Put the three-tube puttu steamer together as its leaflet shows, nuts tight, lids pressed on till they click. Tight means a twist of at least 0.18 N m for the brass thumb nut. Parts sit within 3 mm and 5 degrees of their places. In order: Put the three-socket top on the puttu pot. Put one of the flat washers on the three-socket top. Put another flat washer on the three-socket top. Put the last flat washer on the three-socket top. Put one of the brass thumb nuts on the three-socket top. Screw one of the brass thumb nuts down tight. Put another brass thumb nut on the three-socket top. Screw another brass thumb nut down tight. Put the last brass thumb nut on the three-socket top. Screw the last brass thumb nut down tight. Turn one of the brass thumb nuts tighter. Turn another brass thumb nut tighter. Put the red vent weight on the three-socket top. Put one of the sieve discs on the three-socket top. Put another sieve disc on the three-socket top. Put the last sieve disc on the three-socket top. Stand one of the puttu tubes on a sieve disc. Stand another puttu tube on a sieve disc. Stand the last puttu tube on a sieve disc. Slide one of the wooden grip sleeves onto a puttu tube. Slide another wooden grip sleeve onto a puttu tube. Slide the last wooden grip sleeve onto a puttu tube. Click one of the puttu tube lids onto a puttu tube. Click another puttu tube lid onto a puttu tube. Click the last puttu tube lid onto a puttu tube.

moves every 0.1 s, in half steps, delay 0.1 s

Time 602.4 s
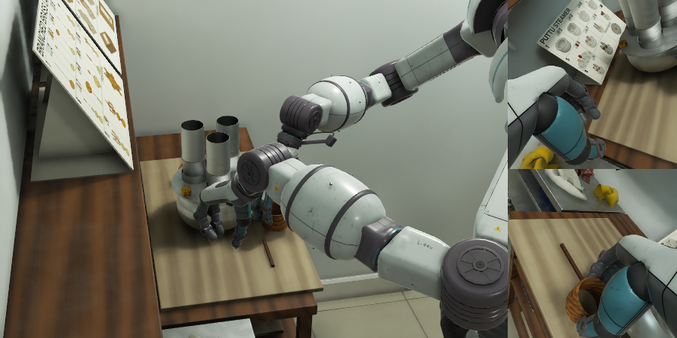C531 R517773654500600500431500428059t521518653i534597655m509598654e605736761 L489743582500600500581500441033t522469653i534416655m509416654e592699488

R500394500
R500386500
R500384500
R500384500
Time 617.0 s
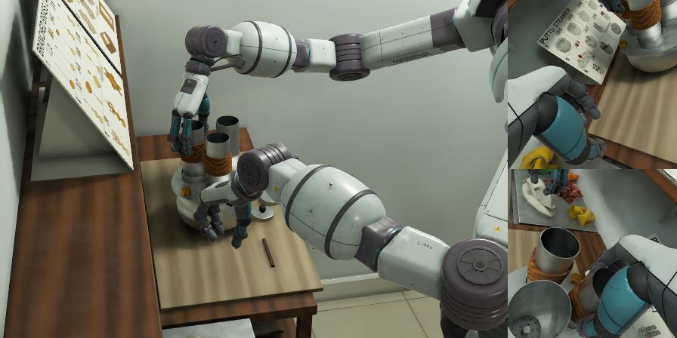C531 R465737672501600500451500413060t521518653i534597655m509598655e570712746 L489744582500600500581500441033t522469653i534416655m509416654e592699488

hold
Rt501511499i499494499m500494499
Rt501500500i500499500m500499500
Rt500499500i500501500m500501500
hold
Rt499500500i500501500m500501500
Rt500499500i500501500m500501500
Rt500496500i500505500m500505500
Rt500493500i500508500m500508500
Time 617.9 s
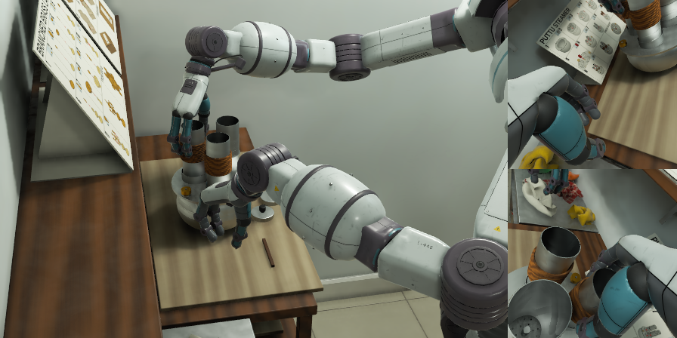C531 R465737672501600500451500413065t521515653i534600655m509600655e570712746 L489744582500600500581500441033t522469653i534416655m509416654e592699488

Rt500495500i500505500m500505500
Rt500498500
R500490500
R500470500t500501500
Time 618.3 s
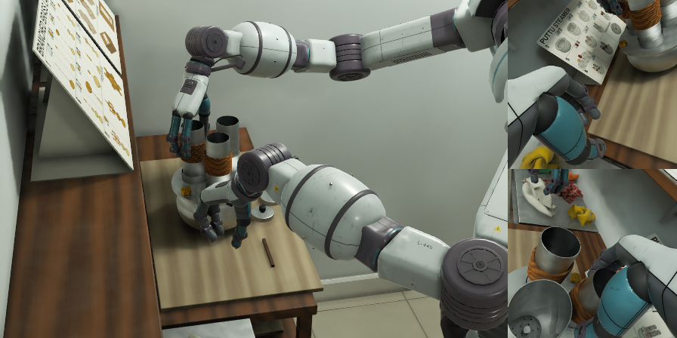C531 R465737672501600500451500413076t521509653i534606655m509606655e570712746 L489744582500600500581500441033t522469653i534416655m509416654e592699488

R500446500
R500424500
R506412511501508498500e486458516
R513406530501520498500e501458536
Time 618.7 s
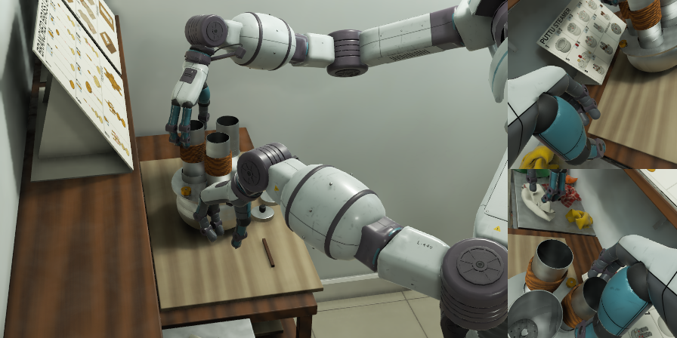C531 R466725672501600500451500413075t521510653i534606655m509606655e567706748 L489744582500600500581500441033t522469653i534416655m509416654e592699488

R526426563502532501500
R540460595500536500500
R551492615500538500500
R550502622500538500500
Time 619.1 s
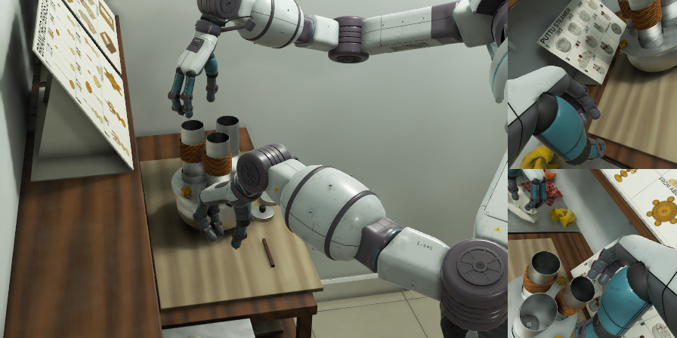C531 R472713686501600500433501425075t521510653i534606655m509606655e577704762 L489744582500600501581500441033t522469653i534416655m509416654e592699488

R549504619500536500500
R550506617500536500500
R546530602501538498500
R533566577501538498500
